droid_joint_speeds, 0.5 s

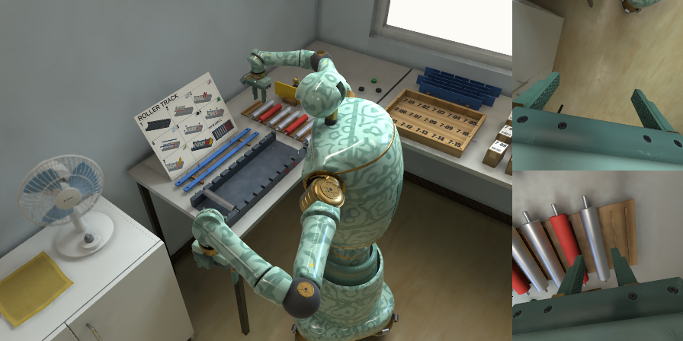R joints 107 74 -100 76 -120 104 -96, 494 -560 889, -1 -1 -100, 90 -43 -1, 40. L joints 127 95 -101 123 -129 127 -121, 362 443 967, 1 -1 -100, -97 25 -1, 110. Torso joints 239. Base. Camera 32 1053 1998, 22 -69 -69, -97 -25 -5

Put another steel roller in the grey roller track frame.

[-0.04, -0.01, 0.00, -0.01, 0.02, -0.05, 0.02, 0.64, 0.00, 0.00, 0.00, 0.00, 0.00, 0.00, 0.00, 0.00, 0.000, 0.000, 0.000, 0.000]
